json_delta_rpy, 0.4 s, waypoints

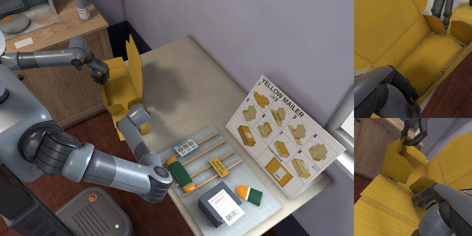R 468 -19 866, 3 2 -100, 56 83 3, 96, tips 17 -12 121, 29 105 124, 6 107 125, -18 107 121. L 474 277 906, -21 15 -97, -81 53 26, 3, tips 17 -38 122, 24 -58 124, 6 -57 125, -13 -52 121. Base. Camera 21 -731 2019, 41 42 -81, 71 -70 0

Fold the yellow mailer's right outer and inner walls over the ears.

{"right": {"position": {"x": -0.8, "y": -3.2, "z": -16.1}, "rotation": {"roll": -1.6, "pitch": 1.8, "yaw": -0.8}, "grip": 0.91, "thumb": {"thumb_x": 2.6, "thumb_y": 3.3, "thumb_z": 1.3}, "index": {"index_x": -0.3, "index_y": 1.1, "index_z": -0.1}, "middle": {"middle_x": 0.0, "middle_y": -2.1, "middle_z": 1.4}, "ring": {"ring_x": 0.3, "ring_y": 0.2, "ring_z": 0.2}}, "left": {"position": {"x": 1.7, "y": 1.7, "z": -3.4}, "rotation": {"roll": 0.1, "pitch": 0.5, "yaw": 0.0}, "grip": 0.00, "thumb": {"thumb_x": 4.0, "thumb_y": -27.0, "thumb_z": -13.0}, "index": {"index_x": -2.0, "index_y": 20.1, "index_z": -9.0}, "middle": {"middle_x": 0.0, "middle_y": 13.9, "middle_z": -7.1}, "ring": {"ring_x": 0.0, "ring_y": 5.6, "ring_z": -2.9}}}
